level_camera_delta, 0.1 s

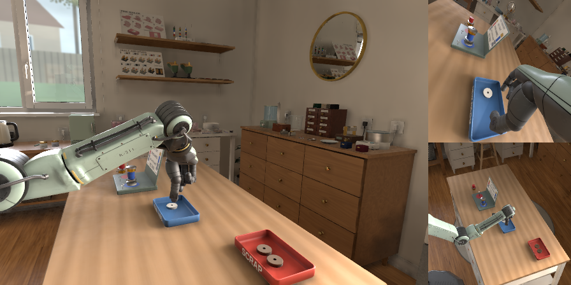R -100 283 706, 1 100 0, 8 0 100, 38, tips 20 17 139, 20 96 140, 8 52 90, -13 48 80. Base. Camera 345, 0 18 98, 100 -2 0

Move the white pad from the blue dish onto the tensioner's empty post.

R482508515500494501499t500500500i500500500m500500499r500500500 B500500500
